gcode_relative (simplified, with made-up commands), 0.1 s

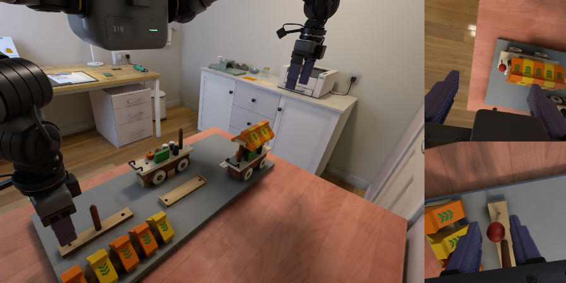R 459 -425 91, 0 0 -100, -100 1 0, 38. L 604 238 331, 0 0 -100, 0 -100 0, 94. Base. Camera 839 -454 486, -54 67 -51, 74 66 9

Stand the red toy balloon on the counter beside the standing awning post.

T1 G91 G1 X0.0 Y0.0 Z0.0 A0.0 B0.0 C0.0 S0.4
